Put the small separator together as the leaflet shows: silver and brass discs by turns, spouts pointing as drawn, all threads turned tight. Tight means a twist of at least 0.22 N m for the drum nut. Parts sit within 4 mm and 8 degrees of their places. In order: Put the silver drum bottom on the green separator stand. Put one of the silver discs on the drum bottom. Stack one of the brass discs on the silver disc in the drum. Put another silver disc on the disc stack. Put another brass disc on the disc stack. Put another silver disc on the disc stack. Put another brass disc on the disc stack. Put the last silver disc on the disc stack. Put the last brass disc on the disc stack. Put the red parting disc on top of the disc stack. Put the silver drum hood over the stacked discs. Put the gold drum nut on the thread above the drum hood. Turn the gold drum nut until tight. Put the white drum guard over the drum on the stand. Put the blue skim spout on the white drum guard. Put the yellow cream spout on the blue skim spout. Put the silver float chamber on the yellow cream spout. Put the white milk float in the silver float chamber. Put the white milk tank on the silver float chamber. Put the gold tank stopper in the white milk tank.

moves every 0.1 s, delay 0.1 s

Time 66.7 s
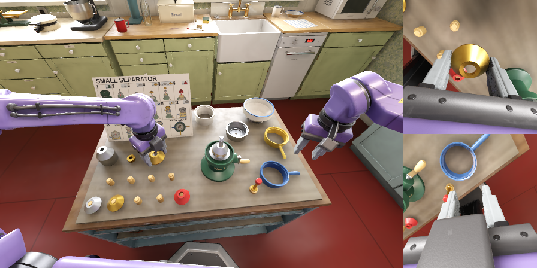C549 R578606323500600500591500459040e624545252 L460621329499600500563501578057e392538286

L567474513e555484524
L567474513
L567474514
L567475514
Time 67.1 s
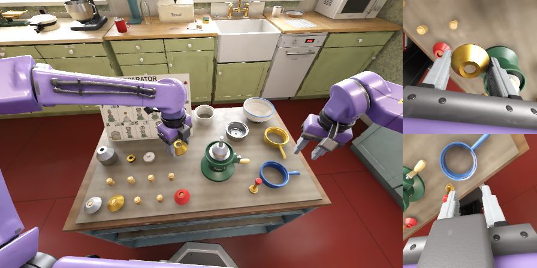C549 R578606323500600500591500459040e624545252 L481613333499600500563501578057e410532294

L567477514
L567480514e559502513
L565484514e558508512
L555494512
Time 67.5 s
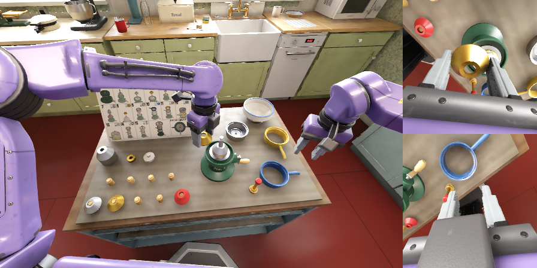C549 R578606323500600500591500459040e624545252 L502606338499600500563501578057e428530298

L543503510
L526507507
hold
hold
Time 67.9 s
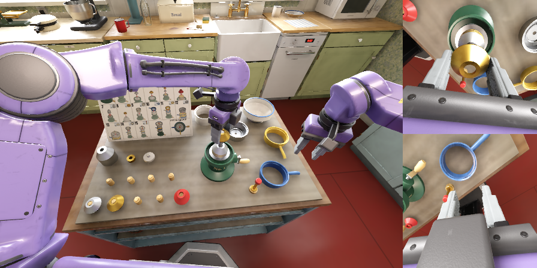C549 R578606323500600500591500459040e624545252 L515606340499600500563501578057e442533301

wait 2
L500500500
L500502500
L499510500
L499521499
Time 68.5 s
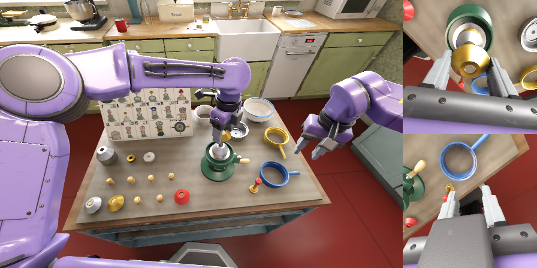C549 R578606323500600500591500459040e624545252 L515606341500600500563500578057e443533301

L499529499
L500533500
L500534500
L500534500
